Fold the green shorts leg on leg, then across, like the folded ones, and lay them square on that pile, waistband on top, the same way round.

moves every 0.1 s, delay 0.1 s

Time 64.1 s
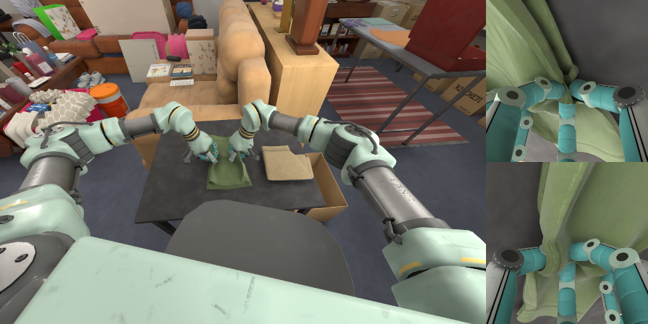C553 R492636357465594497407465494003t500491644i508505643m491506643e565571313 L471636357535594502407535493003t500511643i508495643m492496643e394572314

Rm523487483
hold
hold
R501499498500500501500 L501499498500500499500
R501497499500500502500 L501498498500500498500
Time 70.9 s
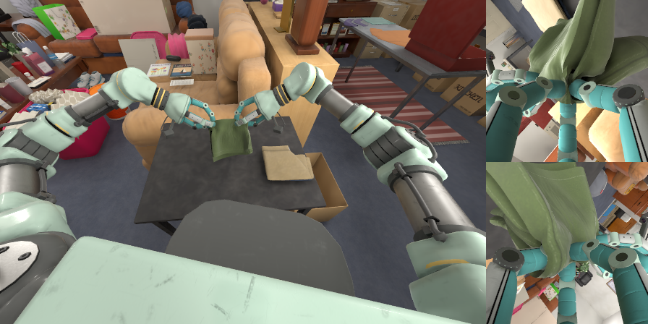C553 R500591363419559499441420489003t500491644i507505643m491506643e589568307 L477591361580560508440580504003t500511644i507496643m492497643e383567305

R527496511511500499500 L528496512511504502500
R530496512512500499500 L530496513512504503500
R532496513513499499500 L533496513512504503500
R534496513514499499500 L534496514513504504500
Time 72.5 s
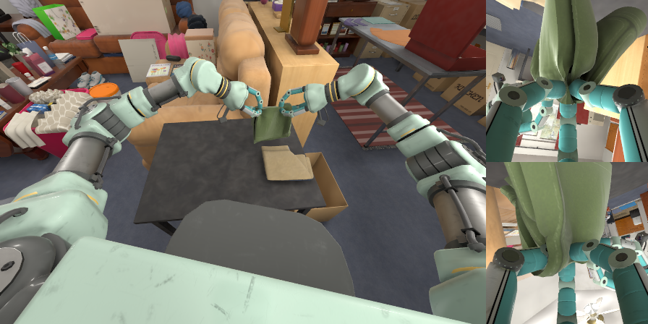C553 R542590381422555530439440449003t500491644i507505643m490505643e608569296 L519590379574563523436557552003t500511644i507496643m492497643e416566329

R525501505505500500500 L525500506505502501500
R522500504504500500500 L523500504504501501500
R519500502 L519500502
R516500501 L516500501
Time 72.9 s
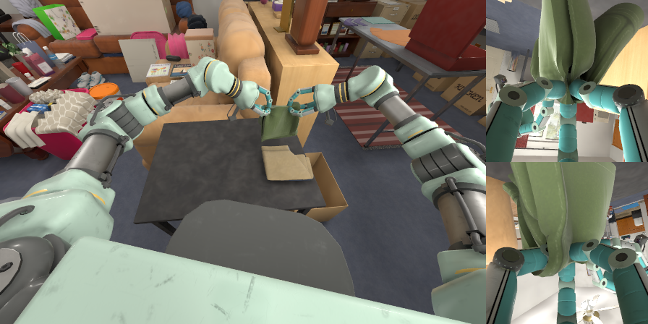C553 R549591383422553533439443446003t500491644i507505643m490505643e610569295 L527591381574562525436553555003t500511644i507496643m492497643e423566331

R512499499 L511499500
R508499499 L508499499
hold
hold
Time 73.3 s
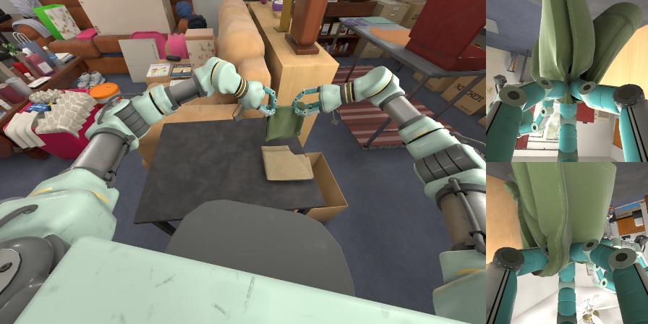C553 R553591383422553533438443445003t500491644i507505643m490505643e610569294 L530591382574562526436553555003t500511644i507496643m492497643e426566332

hold
L500498499
hold
hold
hold
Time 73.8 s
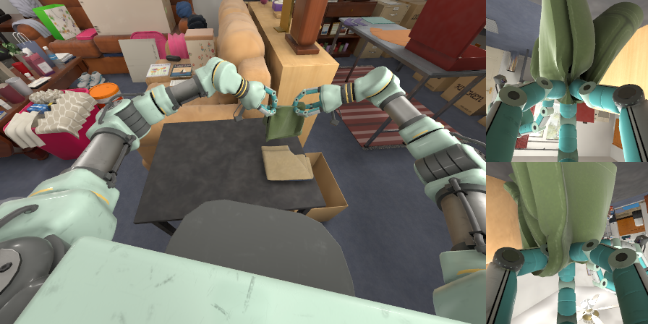C553 R553591383422553533438443445003t500491644i507505643m490505643e610569294 L530591382574562526436553555003t500511644i507496643m492497643e426566332

hold
R498498498 L498498499
hold
hold
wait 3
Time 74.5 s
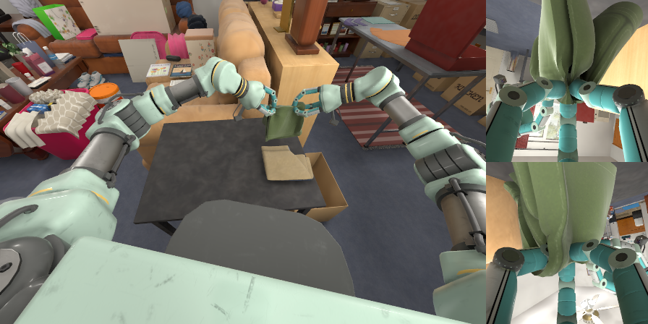C553 R553591383422553533438443445003t500491644i507505643m490505643e610569294 L530591382574562526436553555003t500511644i507496643m492497643e426566332

R499499498 L500500498
R499501497 L500502497
R499505495 L500505495
R500508493 L500508493
R500510490 L500510490
R501510488 L500511487
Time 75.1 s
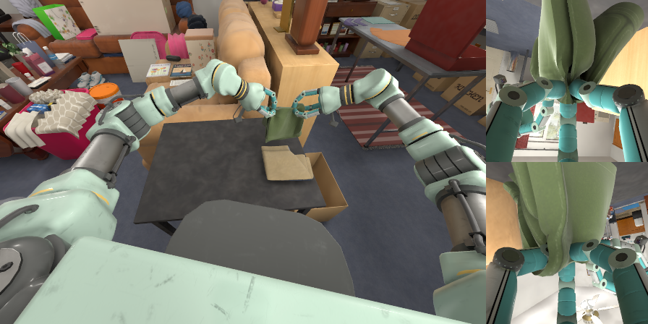C553 R553594381422553533438443445003t500491644i507505643m490505643e611571293 L530594380574562526436553555003t500511644i507496643m492497643e425568331

R501509484 L501510484
R501508481 L501508481
R501506478 L502506479
R501505477 L501505477e495503498
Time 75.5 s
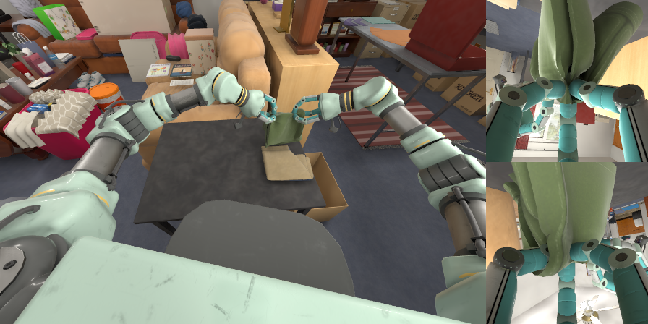C553 R553597376422553533438443446003t500491644i507505643m490505643e615574288 L530597375574562526436553555003t500511644i507496643m492497643e424571330

R501504476 L501505477
R501505476 L501505476
R501506477 L501506477500501500500
R501506478 L502506477
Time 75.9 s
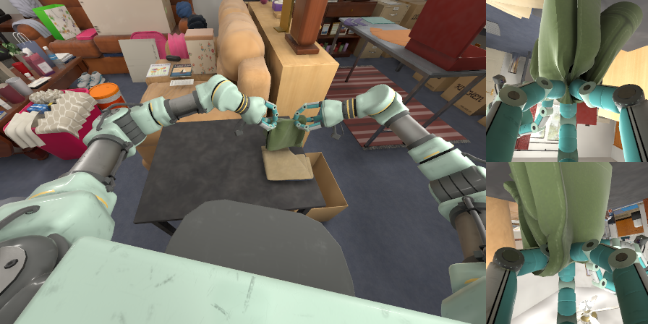C553 R553599370422553533438443446003t500491644i507505643m490505643e620576283 L531599369574562526436553555003t500511644i507496643m492497643e421572329

R501507478 L501507478
R501507478 L501508478
R501508478 L501509478
R501509479 L501509479
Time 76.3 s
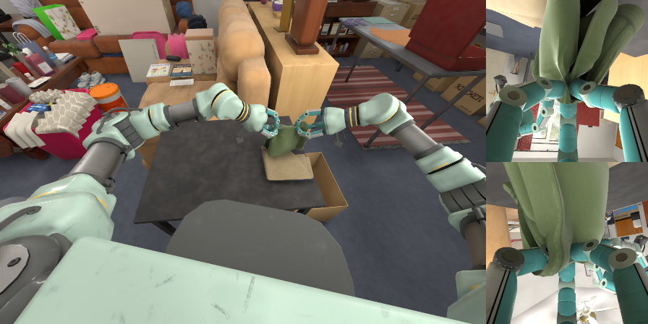C553 R554601364422553533438443446003t500491644i507505643m490505643e624578277 L531601362574562525436553556003t500511644i507496643m492497643e420574328

R501510479 L501510479
R500511480 L501510480
R501511481 L501511481
R500511481 L501511481
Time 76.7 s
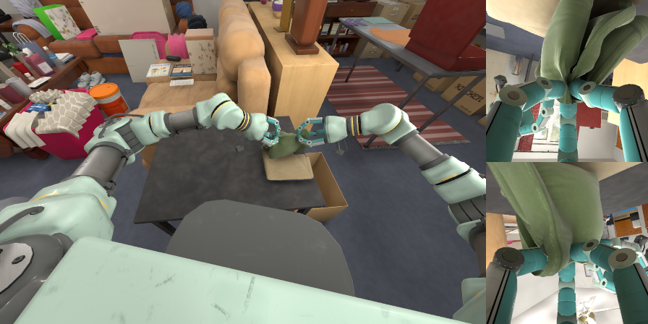C553 R554605358422553533438443446003t500491644i507505643m490505643e627581272 L532605356574562525436553556003t500511644i507496643m492497643e420578327

R501509483 L500510484
R500508486 L500508486
R500505490 L500506490
R500504493 L500504493
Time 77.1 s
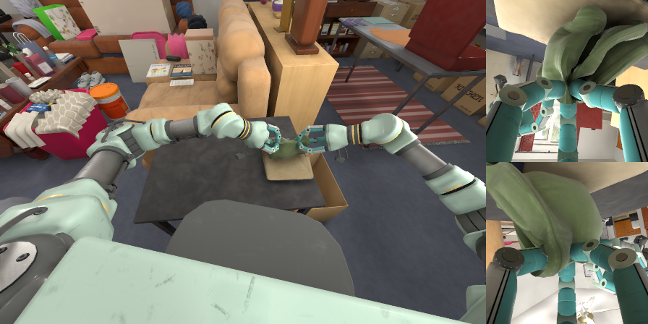C553 R555608353422553533438443446003t500491644i507505643m490505643e628582268 L532608351574562525436553556003t500511644i507496643m492497643e419581326

hold
hold
hold
L499499498
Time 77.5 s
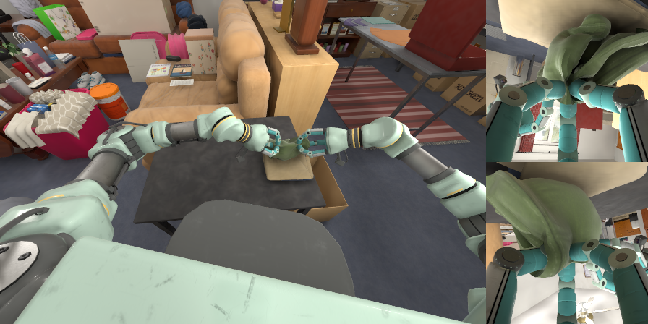C553 R555609352422553533438443445003t500491644i507505643m490505643e629583267 L532609350574562525436553556003t500511644i507496643m492497643e419581326

Le500497501
hold
hold
hold
R499498499 L500497500
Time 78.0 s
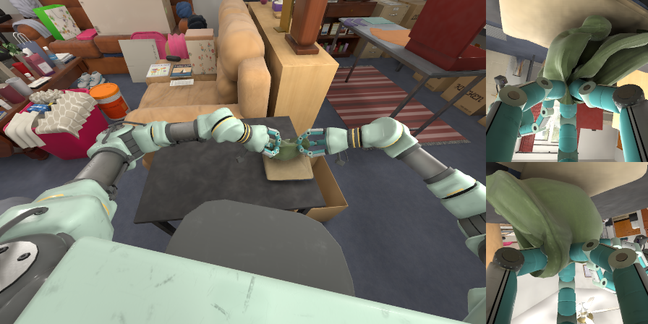C553 R555609352422553533438443446003t500491644i507505643m490505643e629583267 L532609350574562525436553556003t500511644i507496643m492497643e419581326

R499496500 L499496500
R499494501 L499494502
R498492503 L499492503
R498489505 L499489505
R498487506 L499487506
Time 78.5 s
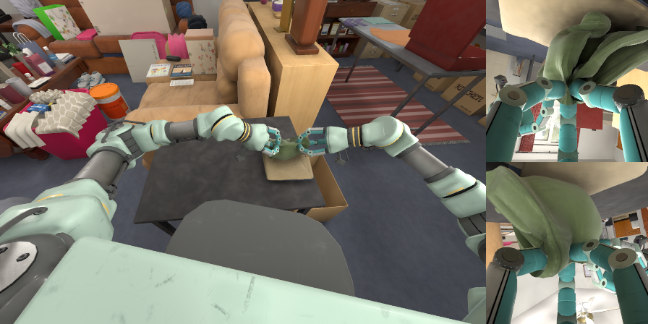C553 R555608352422553533438443446003t500491644i507505643m490505643e628582269 L532608351574562525436553556003t500511644i507496643m492497643e419579326

R499484508 L499485507
R499483509 L499483509
R499481511 L499481511
R498481512 L498481512
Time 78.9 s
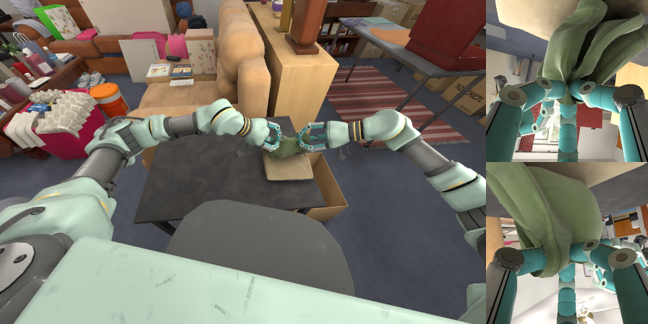C553 R555604355422553533438443446003t500491644i507505643m490505643e628580271 L532604354574562525436553556003t500511644i507496643m492497643e420576328

R498481513 L498481513
R498481513 L498481513
R498481514 L498481514
R498481514 L498481515
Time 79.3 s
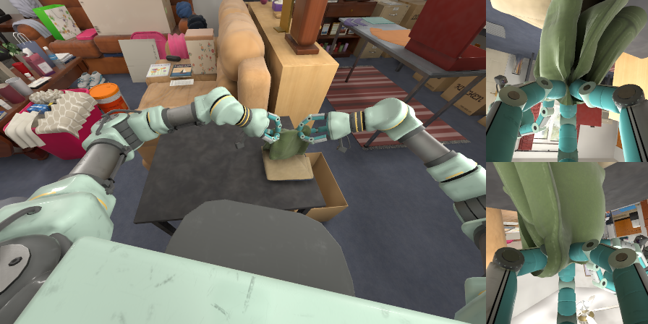C553 R554598359422553533438443445003t500491644i507505643m490505643e626577276 L532598358574562525436553556003t500511644i507496643m492497643e420572329

R498482516 L498481515
R498483516 L498483516e503487504
R497484517 L498485516e504487504
R498487517 L498487517
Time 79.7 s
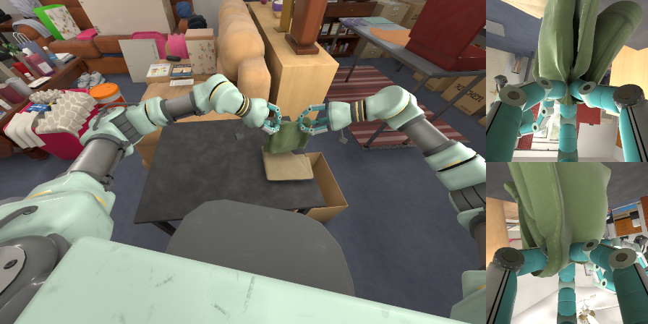C553 R554593365422553533438443445003t500491644i507505643m490505643e623573281 L531593363574562525436553556003t500511644i507496643m492497643e421568330

R498489518 L498490518
R498492519 L498492519
R498494520 L498494521
R497495521 L498495521
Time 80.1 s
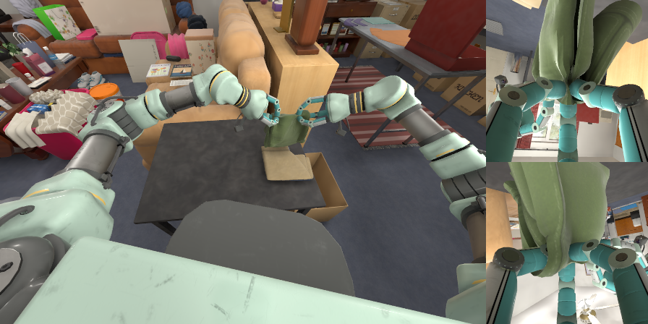C553 R553590371422553533439443445003t500491644i507505643m490505643e619571286 L531590369574562525436553556003t500511644i507496643m492497643e422566331

R497496521 L498495522
R497496521 L497496522
R497498521 L497498522
R498501522 L497501521
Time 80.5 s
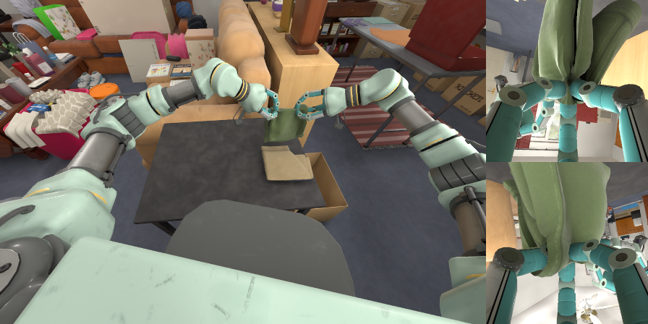C553 R553590379422553533439443445003t500491644i507505643m490505643e614569291 L530589378574562525436553556003t500511644i507496643m492497643e424565332

R498504521 L498505520
R498508519500501500500 L498508519
R498511514 L498512515
R498513509 L499513510
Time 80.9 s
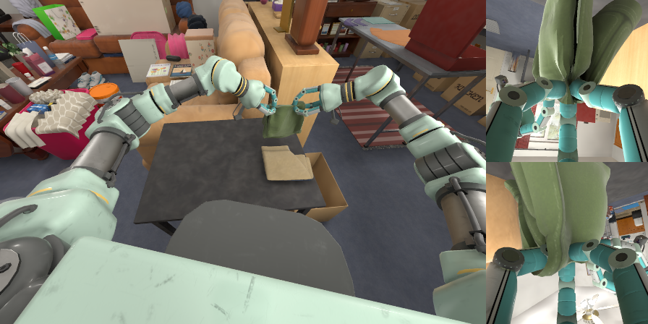C553 R552592385422553533439443446003t500491644i507505643m490505643e608569296 L530591383574562525436553556003t500511644i507496643m492497643e427566332

R499514505 L499514505
R499514502 L500514501
R500513500 L499513500
R499511499 L500511499
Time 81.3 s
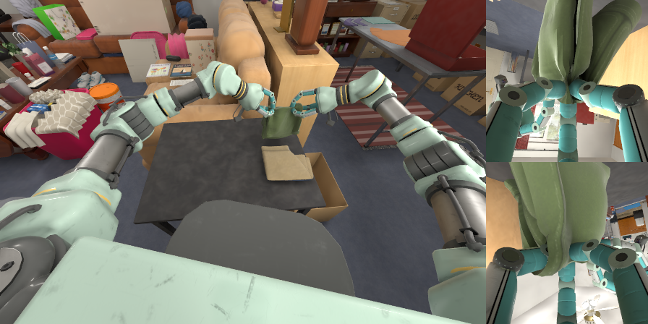C553 R552596387422553533438443446003t500491644i507505643m490505643e606570297 L530596386574562525436553556003t500511644i507496643m492497643e428569331

R500508499 L500508499
R499504499 L500505499
R500502498
R499500498
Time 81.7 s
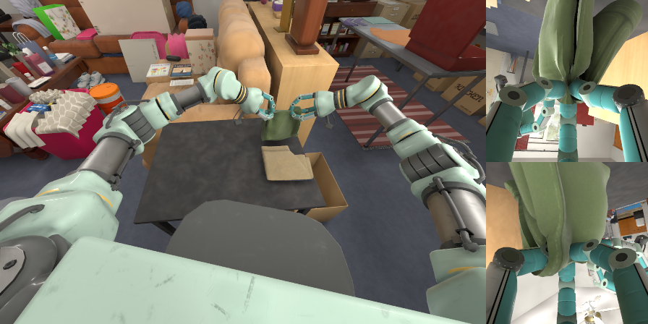C553 R552599387422553533438443446003t500491644i507505643m490505643e606572297 L530599386574562525436553556003t500511644i507496643m492497643e428571331

hold
hold
hold
hold
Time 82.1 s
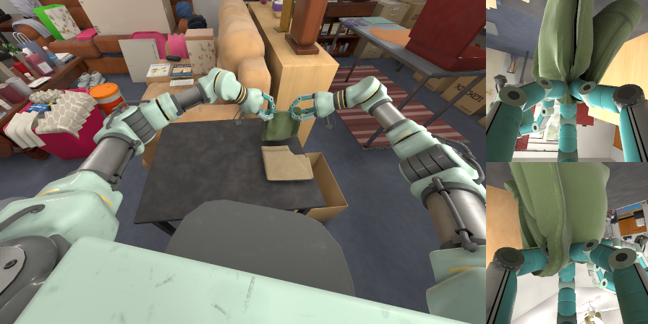C553 R552600387422553533438443446003t500491644i507505643m490505643e606572297 L530600386574562525436553556003t500511644i507496643m492497643e428571331

hold
hold
R500498497 L499499497
R500499496 L500499496
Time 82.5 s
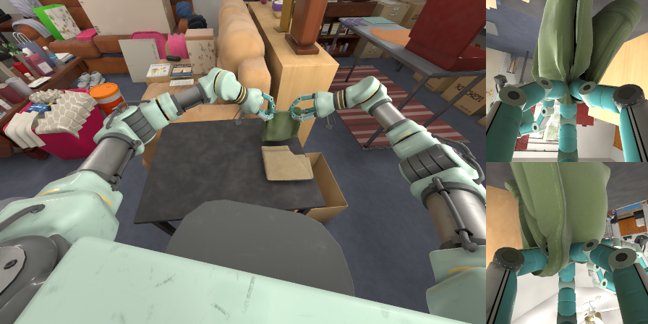C553 R552600387422553533438443446003t500491644i507505643m490505643e606572297 L530599386574562525436553556003t500511644i507496643m492497643e428571331

R500500493 L500500493
R500501490 L500501490
R500501485 L500502486
R501502482 L501503483
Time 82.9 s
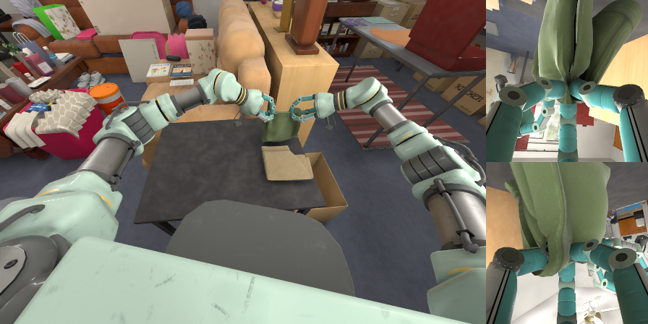C553 R552600385422553533438443446003t500491644i507505643m490505643e608573295 L530600384574562525436553556003t500511644i507496643m492497643e427571331

R501502479 L501503479
R502503478 L501503478
R501503476 L501503476
R501502476 L502503476
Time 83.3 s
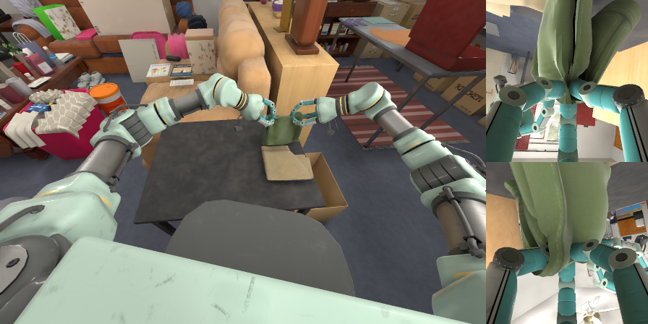C553 R553602379422553533438443446003t500491644i507505643m490505643e613576289 L530601378574562525436553556003t500511644i507496643m492497643e424573330

R501502475 L502502475
R501502475500499500500 L502501475
R501501475 L501501475e495502498
R501502475 L501502475
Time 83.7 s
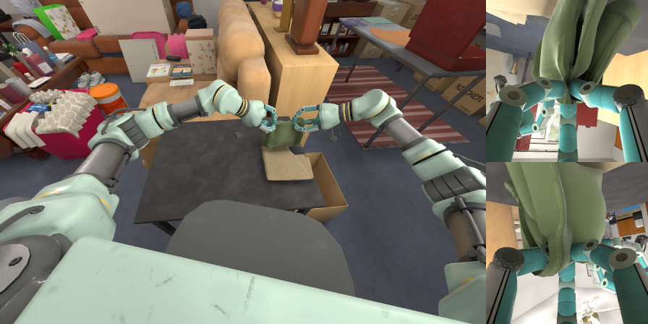C553 R553603372422553533438443446003t500491644i507505643m490505643e619578284 L531602371574562525436553556003t500511644i507496643m492497643e422575329

R501502476 L501503476
R501503476 L501503476
R501505476 L501505477
R501506477 L501506477
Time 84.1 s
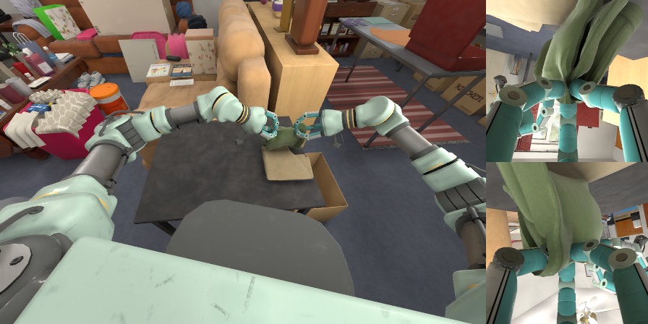C553 R554604365422553533438443446003t500491644i507505643m490505643e623579278 L531604363574562525436553556003t500511644i507496643m492497643e420576328

R501508477 L501508478
R501509478e507511484 L501509478
R501510479 L501510478
R501511479 L501511479
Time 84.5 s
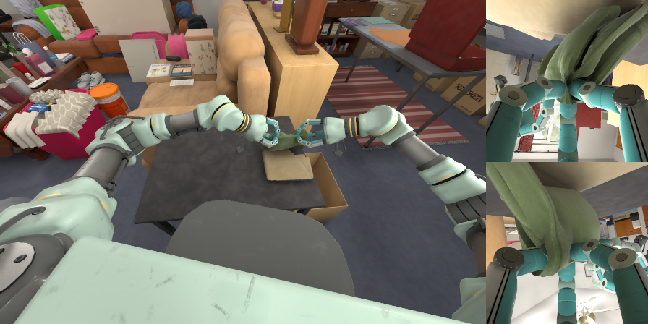C553 R554607358422553533438443446003t500491644i507505643m490505643e626582272 L532607357574562525436553556003t500511644i507496643m492497643e420579327

R501511480 L501512479
R501512480 L501512480e500510496
R500512481 L501512481e500509496
R500512483 L501512483
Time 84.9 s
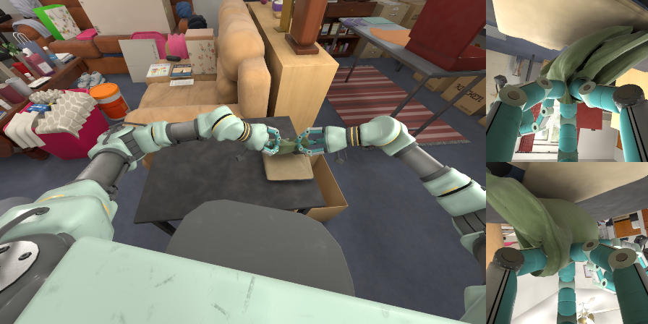C553 R555611352422553533438443446003t500491644i507505643m490505643e628584267 L532610350574562525436553556003t500511644i507496643m492497643e419582325

R500510486 L500511486
R500509488 L500509488
R500506491 L500507491
R500504494
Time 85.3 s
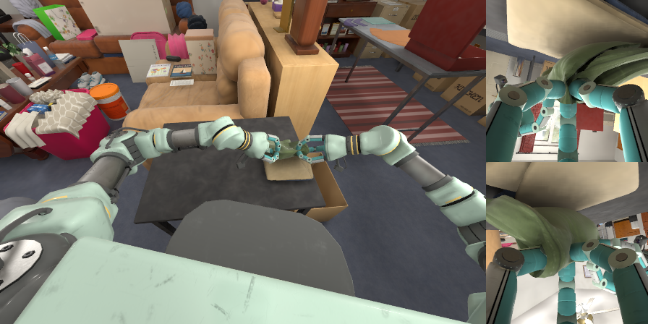C553 R555615348422553533438443446003t500491644i507505643m490505643e629586263 L532615346574562525436553556003t500511644i507496643m492497643e419586324

L500501496
hold
hold
hold
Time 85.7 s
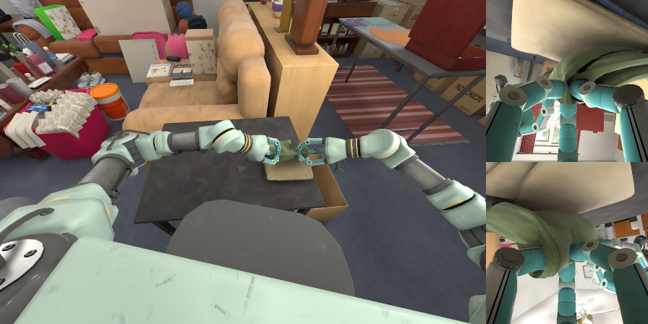C553 R555616347422553533438443446003t500491644i507505643m490505643e630586263 L533615345574562525436553556003t500511644i507496643m492497643e419586324

R499499498 L499500498
R499500496 L499501497
R499502494 L500503494
R500505491 L500505492
R500507489 L500507489
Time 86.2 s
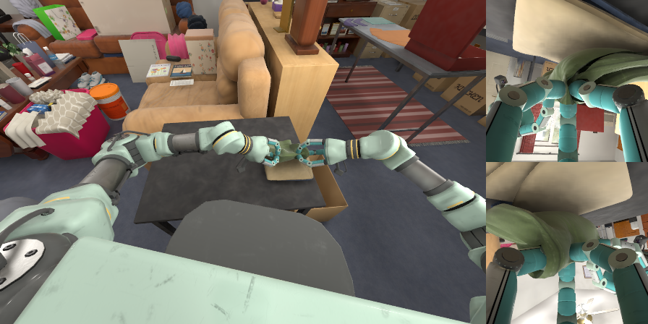C553 R555617345422553533438443446003t500491644i507505643m490505643e630586262 L533617344574562525436553556003t500511644i507496643m492497643e419587323

R500509487 L500509488
R500510487 L501510486
R500511486 L501511486
R500511486 L501511486
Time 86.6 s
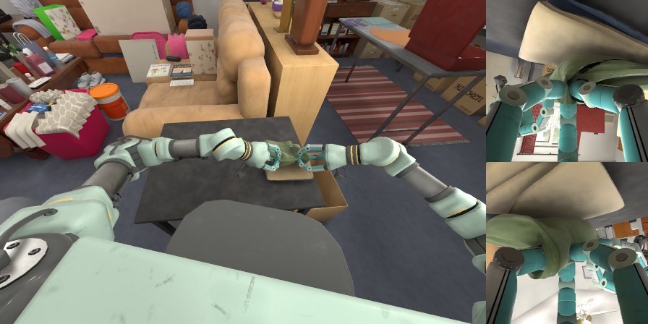C553 R555620342422553533438443446003t500491644i507505643m490505643e631588258 L533620340574562525436553556003t500511644i507496643m492497643e419591322

R501511486 L500511486e501509496
R500510488 L500511487e501508496
R500509489 L500509489
R500506492 L500507491
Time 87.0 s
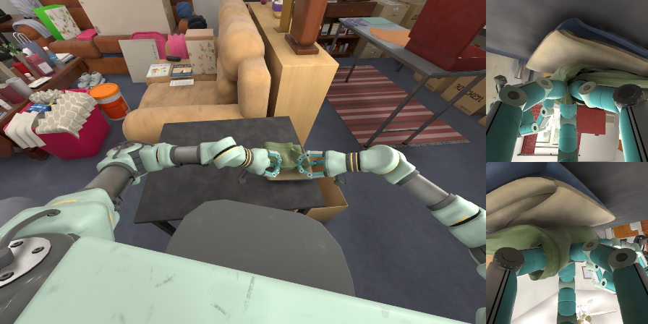C553 R556624338422553533438443446003t500491644i507505643m490505643e632589255 L533623337574562525436553556003t500511644i507496643m492497643e419593320

R500504494
R500502496 L500502496
hold
L499500498
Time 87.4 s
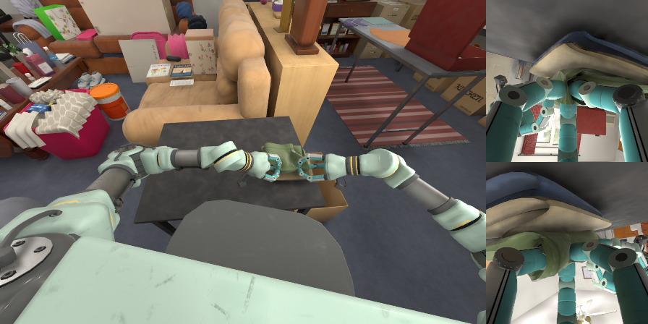C553 R556625337422553533438443446003t500491644i507505643m490505643e632589254 L533625335574562525436553556003t500511644i507496643m492497643e420595320

hold
L499499499
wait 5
R499498499
Rt500517490i481488486m521488485 L499498499i479512483m522511483
R499497499t500516491i482489487m520489486 Lt500484491i479512484m521511484
Rt500514492i484490489m518490488 Lt500486493i482511487m519510487
R500497499t500506497i492495496m510494495 L499497499t500493497i491505494m510504494
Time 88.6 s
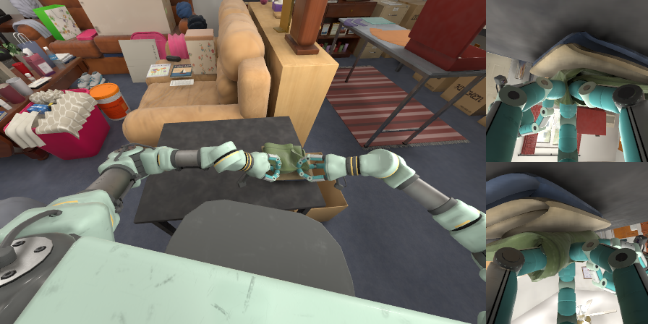C553 R556625337422553533438443446003t500491644i507505643m490505643e632589254 L533625335574562525436553556003t500511644i507496643m492497643e420595319

R500497499t500495501i504502502m498501501 Lt500504501i504498501m497497501
Rt500491502i508504503m494504503 L499497499t500507503i508495503m492494503
Rt500491502i509505503m493505503 Lt500508502i509495503m491494503
Lt500505502
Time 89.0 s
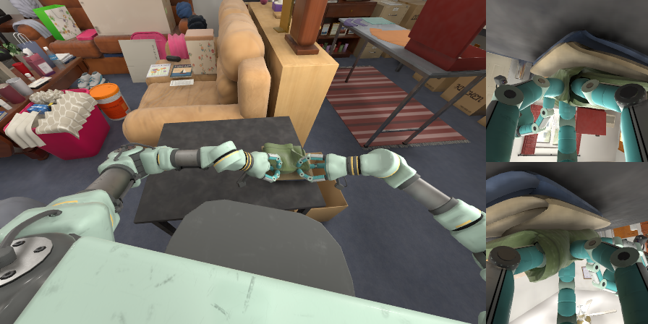C553 R556625336422553533438443446019t500482646i515509646m485509646e632589254 L533624335574562525436553556019t500518646i515491646m485492646e419594320

R499498500t500496501i505503501m496502501 Lt500504501i505497501m496497501
R499497500t500498500 L499498499i502499500
Rt500496500i504502500m496502500 Lt500506500i503498500m497498500
R500497499 L498498499t500506500
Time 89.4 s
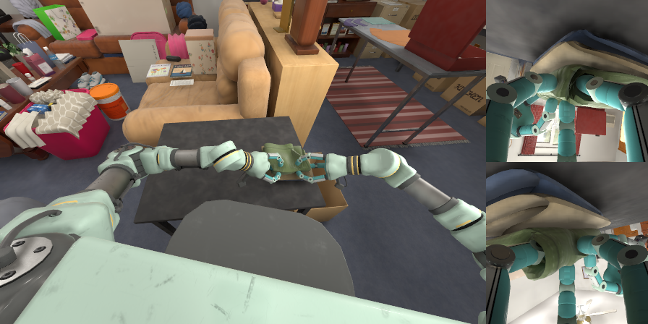C553 R556624337422553533438443446027t500478647i519511646m481511647e632589254 L533624335574562525436553556027t500522647i518489646m482489647e419594320

hold
L499498499t500503500
Rt500497500i502501500m498501500 Lt500504500i503498500m497498500
R499498499m498501500 L499498499t500504500
